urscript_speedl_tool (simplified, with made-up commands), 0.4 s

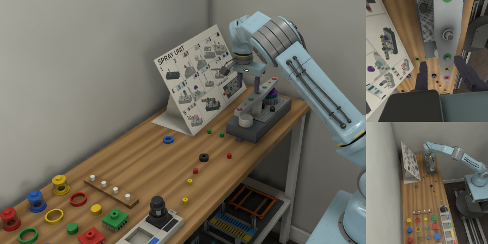R 174 635 1245, -1 100 2, 83 2 -55, 50. Base. Camera 807, -2 53 85, 100 4 0

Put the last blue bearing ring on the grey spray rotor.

speedl(in_tool([-0.199, -0.115, 0.022, 0.00, -0.01, -0.37]), a=5)
rq_move(78)
set_base([0.000, 0.000, 0.000])
